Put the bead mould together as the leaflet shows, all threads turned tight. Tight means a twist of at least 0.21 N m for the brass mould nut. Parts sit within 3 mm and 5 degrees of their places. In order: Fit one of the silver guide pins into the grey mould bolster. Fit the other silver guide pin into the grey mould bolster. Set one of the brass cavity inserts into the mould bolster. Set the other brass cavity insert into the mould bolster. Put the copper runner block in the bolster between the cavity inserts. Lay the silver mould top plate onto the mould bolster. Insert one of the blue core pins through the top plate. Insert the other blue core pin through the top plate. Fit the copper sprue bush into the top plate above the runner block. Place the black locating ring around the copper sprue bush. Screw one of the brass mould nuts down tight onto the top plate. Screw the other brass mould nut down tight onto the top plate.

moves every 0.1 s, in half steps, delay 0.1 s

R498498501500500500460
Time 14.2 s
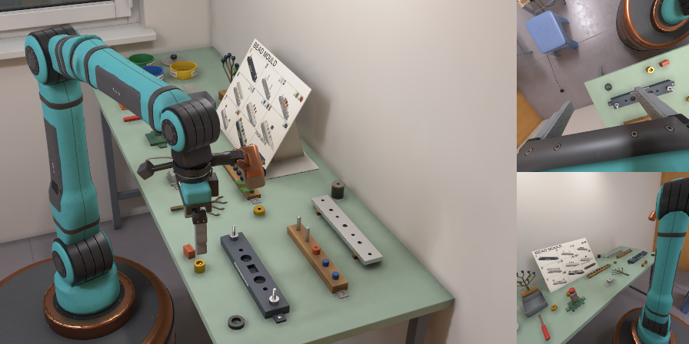C531 R477694517500600500474500597110

R507504515502498496460
R521516537503496490460
R542530566505492481460
R560544593507490474471
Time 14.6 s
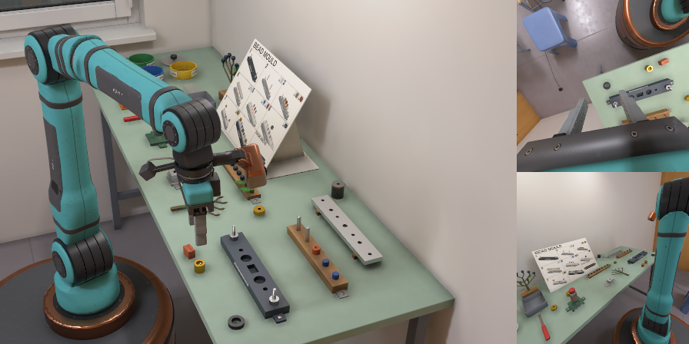C531 R479696521503600501473500596037

R573554613510486467500
R580558622513486465500
R584560627513486462500
R583560628514486463500
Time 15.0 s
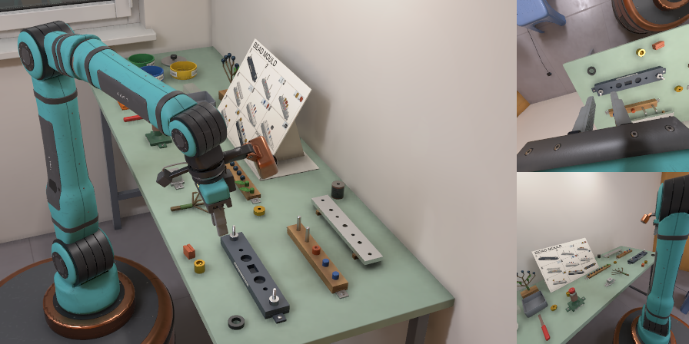C531 R491705538520598507466500594029

R584560630514486463500
R584560630514484463500
R584560630516484462500
R584560630517484464500
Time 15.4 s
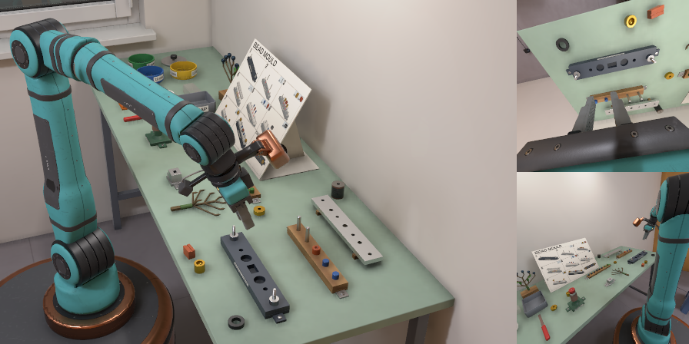C531 R504714557536592516459500591029

R582558631519484462500
R582558631520486464500
R582558631520486464500
R581558630521486466500
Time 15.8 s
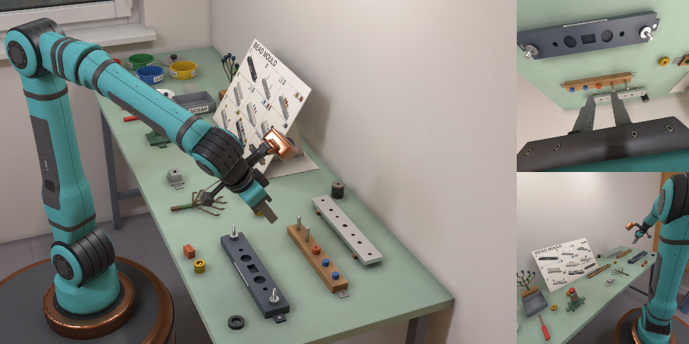C531 R517724576551582528452500588029

R581556630521484466500
R578556629521484466500
R572550619519486470500
R562544602517488474500
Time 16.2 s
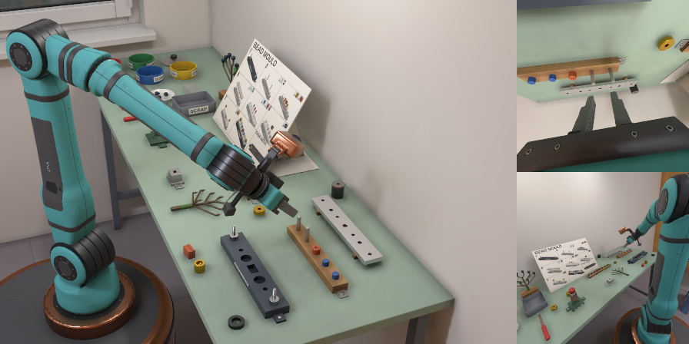C531 R530733595561569540445500583029

R544530572514492482500
R524518544
hold
hold
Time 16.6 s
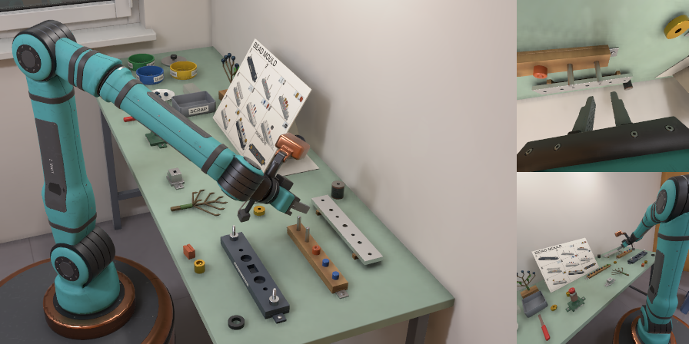C531 R535737604564561546442500581029

hold
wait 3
R497496502
R497494502
R497494502499500498500
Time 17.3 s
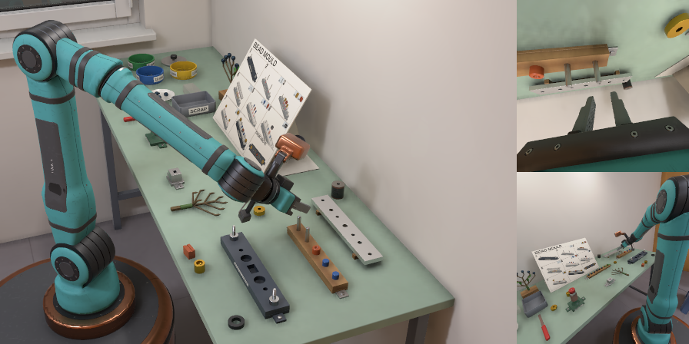C531 R535737605564561546442500581029

hold
hold
hold
R498514501
R498530501
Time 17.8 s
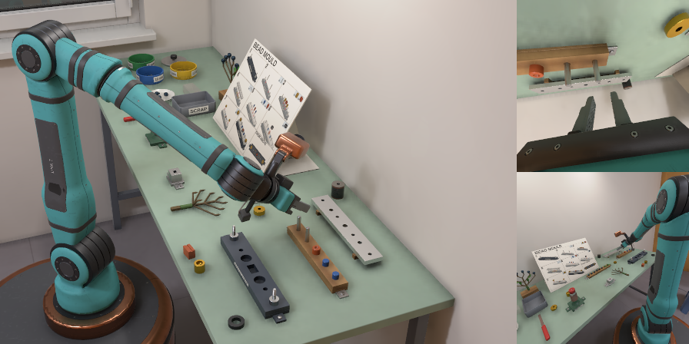C531 R535736605565561546442500581029

R498546501
R500552500
R499550498
R497546500
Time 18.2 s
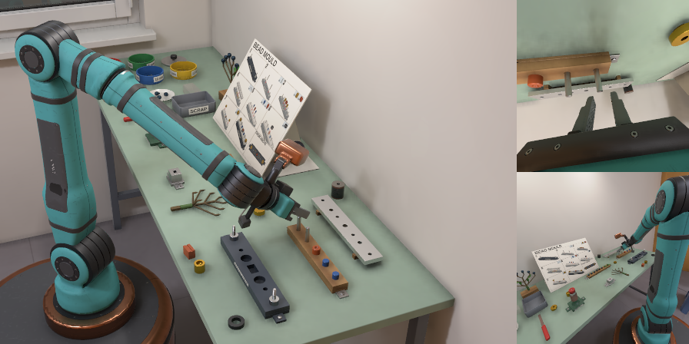C531 R536743605565561546442500581029

R497534500
hold
hold
hold
